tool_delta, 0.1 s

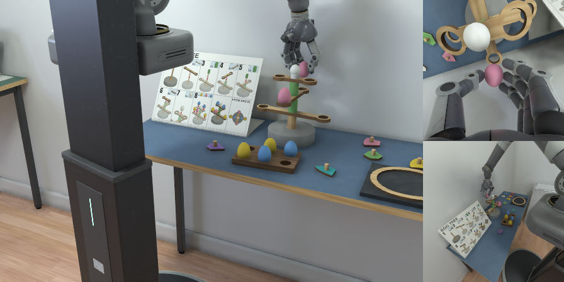R 328 413 1638, 16 98 14, -65 0 76, 38, tips 0 -31 176, 30 26 178, 0 30 179, -30 24 178. Base. Camera 668, 0 39 92, 100 1 0

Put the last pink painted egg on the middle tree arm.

R506500527499499499485t500502500i500500500m500496499r500500500 B500500500
